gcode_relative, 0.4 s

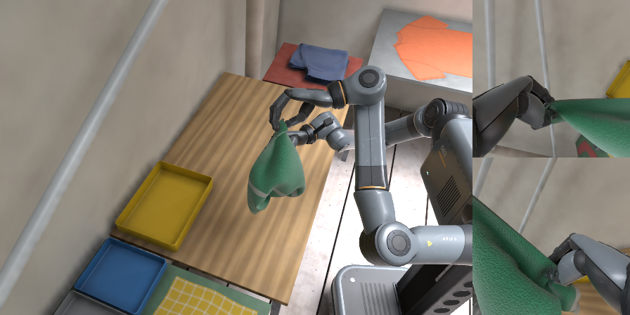R 600 -69 385, 35 89 -28, 93 -32 16, 1, tips 13 39 123, 24 54 126, 6 57 128, -13 47 121. L 607 9 607, 55 43 -72, -83 40 -39, 0, tips 16 -43 121, 24 -55 124, 6 -55 124, -13 -50 121. Base. Camera 675 666 1234, 4 -66 -75, -100 -6 0

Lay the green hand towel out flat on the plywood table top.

T1 G91 G1 X0.0 Y0.0 Z0.0 A0.0 B0.0 C0.0 S29.5
T1 M100 (thumb) -5.7 -55.6 21.3
T1 M100 (index) 4.1 42.6 12.7
T1 M100 (middle) 0.0 34.9 7.6
T1 M100 (ring) -1.7 24.5 -0.2
